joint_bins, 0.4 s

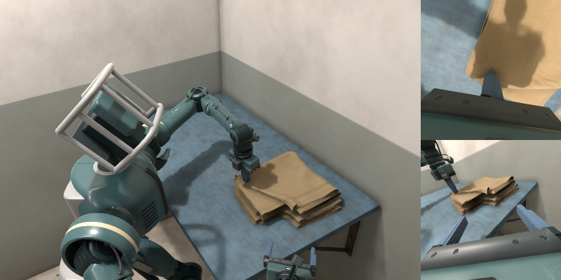R joints 53 43 -61 89 -41 40 -79, 531 -50 65, 20 97 -15, 98 -20 1, 110. L joints 105 61 -100 121 91 -90 -76, 399 259 68, 8 8 -99, 71 -71 0, 0. Torso joints 264. Base. Camera 395 -745 917, -10 83 -56, 100 8 -5

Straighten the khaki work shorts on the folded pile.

128 128 128 128 128 128 128 255 131 128 131 128 132 124 128 0 128 128 128 128
